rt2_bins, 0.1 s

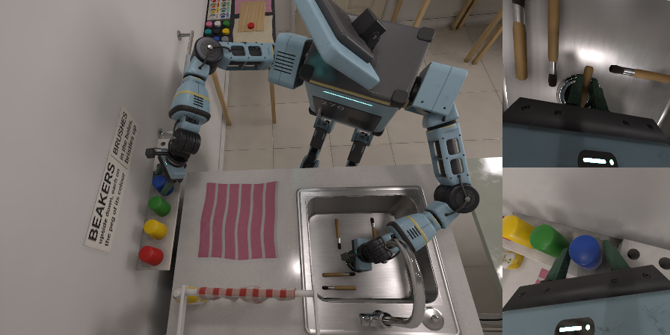R 681 -463 1118, 59 -40 -70, -56 -83 0, 61. L 556 231 760, 9 -23 -97, -92 -39 0, 15. Base. Camera 837 79 1975, -35 -29 -89, -46 88 -11

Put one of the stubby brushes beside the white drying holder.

0 125 130 132 128 128 128 114 127 127 135 128 128 128 227 128 128 128
